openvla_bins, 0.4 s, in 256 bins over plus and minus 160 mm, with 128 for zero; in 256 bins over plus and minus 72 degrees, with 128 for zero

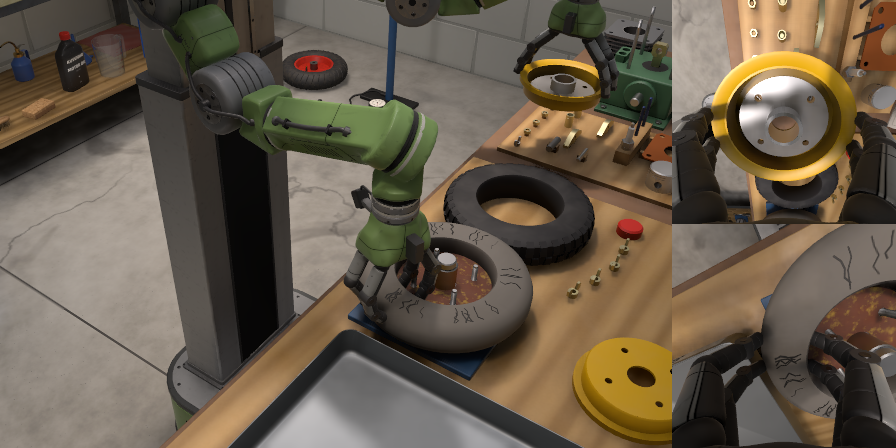R 75 102 984, 1 78 62, 84 -34 42, 46, tips 19 -28 146, 18 33 146, -18 34 146, -18 -29 146. L 421 -269 1320, 0 79 61, 81 36 -46, 126, tips 18 82 141, 18 -83 141, -18 -83 141, -18 82 141. Base. Camera 1566, 0 -79 -61

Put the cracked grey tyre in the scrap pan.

129 117 120 128 128 128 60 128 138 120 128 118 116 128 118 116 128 138 116 128 128 128 128 128 128 255 128 128 128 128 128 128 128 128 128 128 128 128 128 128 128
